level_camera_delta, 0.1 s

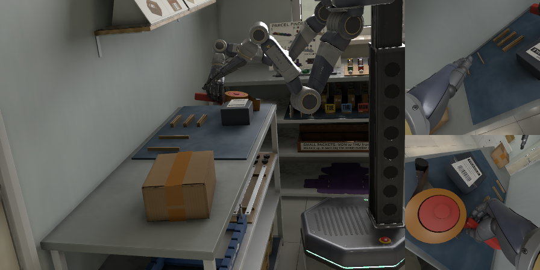R 10 599 2186, -16 99 6, -9 5 -99, 16, tips 13 30 124, 22 61 125, 5 60 124, -11 58 120, -27 57 109. L 63 459 1764, 0 100 0, 97 0 -25, 30, tips 55 -104 74, 27 -144 97, 5 -153 102, -17 -145 97, -40 -123 85. Base. Camera 668, -4 33 94, 99 11 0

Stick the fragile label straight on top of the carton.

R496525507493504487485t505537483i497474488m499492497r500496498l500500500 L500500500500500500499t500500500i500501499r500500500 B500500500
